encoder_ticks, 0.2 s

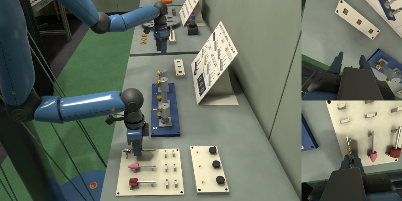R joints 5 -16 107 0 -91 10, 335 -240 40, 0 0 -100, -26 -97 0, 17. L joints 15 31 66 0 -98 -8, 601 356 142, 0 0 -100, 13 -99 0, 52. Torso joints 837. Base. Camera 257 -886 707, 17 80 -57, 97 -24 -5
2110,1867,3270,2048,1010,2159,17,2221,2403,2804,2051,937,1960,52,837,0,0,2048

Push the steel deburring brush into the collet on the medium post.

2058,1873,3295,2048,978,2211,0,2221,2403,2803,2051,938,1960,52,837,0,0,2048
